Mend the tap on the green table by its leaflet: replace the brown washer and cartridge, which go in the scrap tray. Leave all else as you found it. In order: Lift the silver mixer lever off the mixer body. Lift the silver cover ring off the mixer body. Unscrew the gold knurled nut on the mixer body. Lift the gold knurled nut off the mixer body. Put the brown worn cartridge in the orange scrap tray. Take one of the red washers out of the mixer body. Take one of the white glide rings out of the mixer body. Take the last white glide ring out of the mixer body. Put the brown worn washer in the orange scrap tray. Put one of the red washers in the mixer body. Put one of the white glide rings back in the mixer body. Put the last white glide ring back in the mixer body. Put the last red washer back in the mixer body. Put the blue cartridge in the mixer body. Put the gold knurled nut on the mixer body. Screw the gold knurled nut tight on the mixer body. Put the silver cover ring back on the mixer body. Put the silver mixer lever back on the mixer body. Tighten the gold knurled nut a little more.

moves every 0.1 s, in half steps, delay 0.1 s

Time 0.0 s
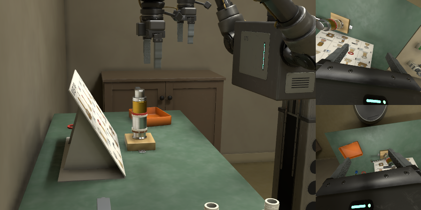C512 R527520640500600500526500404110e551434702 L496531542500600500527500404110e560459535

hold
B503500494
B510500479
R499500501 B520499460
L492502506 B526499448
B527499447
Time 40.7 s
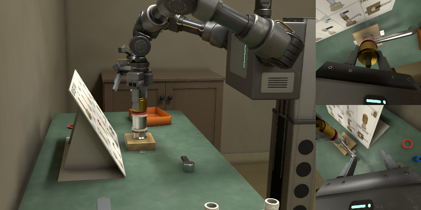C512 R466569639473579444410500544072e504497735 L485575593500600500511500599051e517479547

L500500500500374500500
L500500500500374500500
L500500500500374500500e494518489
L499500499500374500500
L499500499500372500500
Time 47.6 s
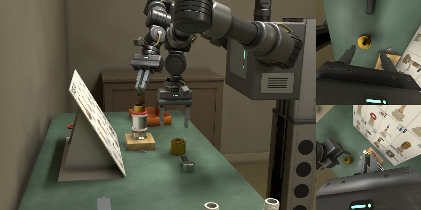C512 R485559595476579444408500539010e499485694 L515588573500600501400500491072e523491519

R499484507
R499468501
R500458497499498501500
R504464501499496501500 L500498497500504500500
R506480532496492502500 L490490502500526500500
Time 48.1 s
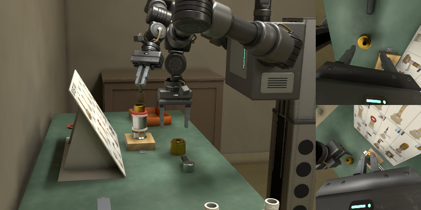C512 R485553596476578442407500538008e501482696 L515588573500600501400500491072e523491519

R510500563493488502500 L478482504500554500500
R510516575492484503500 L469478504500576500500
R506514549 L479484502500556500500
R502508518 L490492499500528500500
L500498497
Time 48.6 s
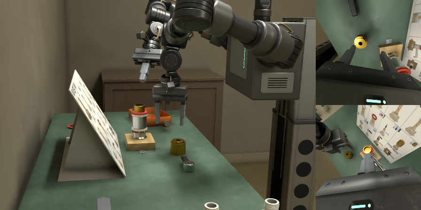C512 R486554607480575437405500530000e500486711 L510584574501600500405500530072e524490519

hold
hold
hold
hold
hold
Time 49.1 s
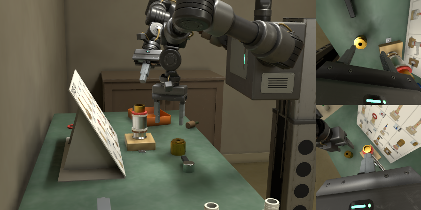C512 R486554607480575437405500530000e500486711 L510584574500600501405500531072e523490519

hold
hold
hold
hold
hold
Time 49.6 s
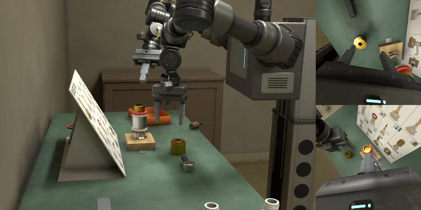C512 R486554607480575437405500530000e500486711 L510584574500600501405500531072e523490519

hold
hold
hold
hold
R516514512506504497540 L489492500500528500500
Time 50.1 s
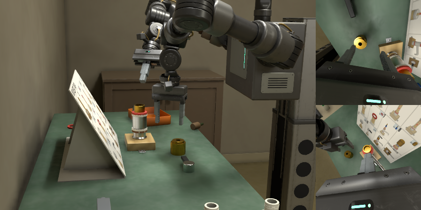C512 R486554607480575437405500530000e500486711 L510584574500600501405500531072e523490519

R535530527513508495540 L477482501500558500500
R557548541522512491540 L466474501500594500500
R569558549529516489540 L462470503499616501500e502474515
R572560552532518486540 L459470503495628509500e502468521
R569558552533520487500 L456472501492630520500e508466515
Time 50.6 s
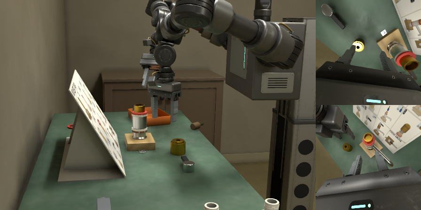C512 R497563615480584450407500538053e501482705 L504579574500600500441500580072e524485522

R566556552533520484500 L455474505492626536500
R567554551532520483500 L452474508498624550500
R564552548530520482500 L455474513509618555500
R564550545530518482500e505494442 L457474517518614554500
R561548543529518480500 L461478524528612547500
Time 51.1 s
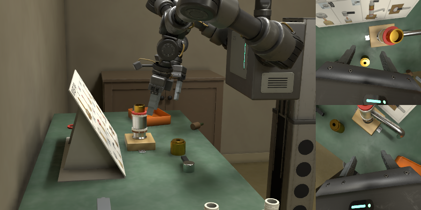C512 R512576627485596476415500553072e502479691 L493573576471595512536499593072e531487510

R560546541529516480500 L466482531531608537500e565584394
R561548545527518479500 L472490537529604527500e542574430
R567550548526518478500 L479498543525598517500e507552477
R572552552526518478500 L485516552516574509500
R573554553524518476500 L486534560509542502500
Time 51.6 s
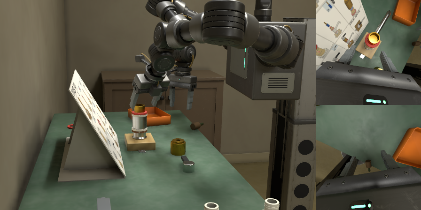C512 R529588638501600501424500565072e501484681 L486571585481580558595500531072e538501498

R566548547520514481500 L487542561
R551538536515512487500 L488538554
R532522521508506491500 L492524536
R516510509
R506502503 L499502504
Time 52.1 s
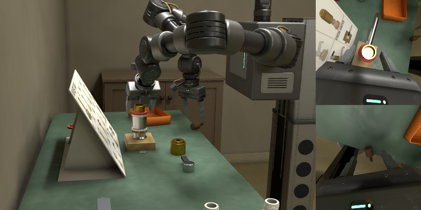C512 R539596646512599512430500571072e499492677 L484578596485579560597500525072e529506505

hold
hold
R502518504501500501500
R505536510
R508556512e491550483
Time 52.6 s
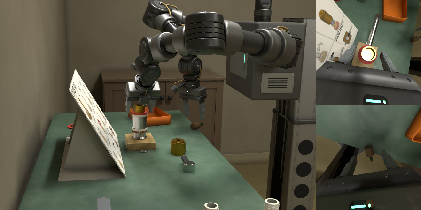C512 R540599647512598512430500571072e498495676 L484579596485579560597500525072e529506505

R506560511e491554486
R506552508
R504536504
R503518503
hold
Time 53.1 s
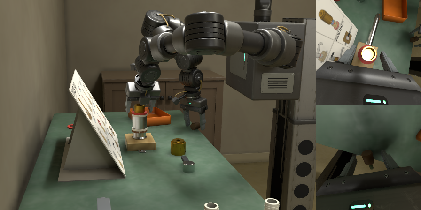C512 R541609648512598512430500571072e496505674 L484579596485579560597500525072e529506505

hold
hold
R500498500500500500460 L500500500500500500460
R500498500500500500460 L500500500500500500460
R500500500500500500460 L500500500500500500460
R500500500 L501500501500500500460
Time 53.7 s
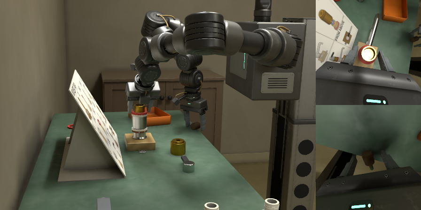C512 R541609648512598512430500571056e496505674 L484579596485579560597500525055e529506505

R500500500500500500460 L501500501500500500490
R500500500500500500460 L501500501500500500490
R500500500500500500469 L500500500500500500490
hold
R500490500 L500488500
R500476500 L501466499
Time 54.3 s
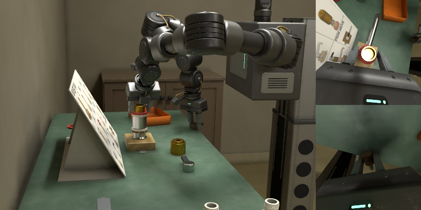C512 R541609648512598512430500571028e496505674 L484579596485579560597500525055e529506505

R500460500 L500438500
R503452500500502500500 L501420501
R483450506 L505418488e522446493
R451454521500504500500 L511436464
R422460532500506500500 L518468435
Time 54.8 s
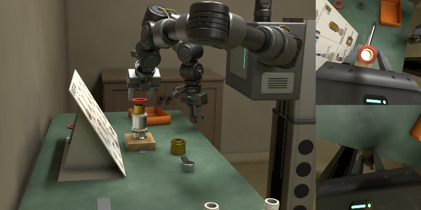C512 R539600649512599512431499572028e497495680 L484564595485579560597500525055e534496503

R412466536500506500500e503460592 L524502411
R412472536500506500500e505466583 L530532400
R414476538500508500500 L530556400
R414482541500508500500 L527576411
R413490545500508500500 L522590425
